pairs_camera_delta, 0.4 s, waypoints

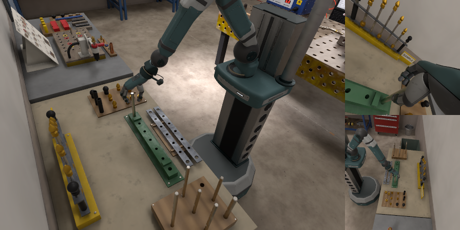R -187 -73 1046, -12 72 68, -96 8 -25, 36, tips 15 21 125, 24 72 125, 6 73 125. Base. Camera 837, 5 -72 -69

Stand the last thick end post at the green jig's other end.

position x=+46 y=+27 z=-132 rotation rx=+1.0 ry=-8.8 rz=-9.5 grip=+1 thumb thumb_x=+0 thumb_y=-1 thumb_z=+0 index index_x=+0 index_y=+0 index_z=+0 middle middle_x=+0 middle_y=+0 middle_z=+0 | base forward=+0 left=+0 turn_left=+0.0
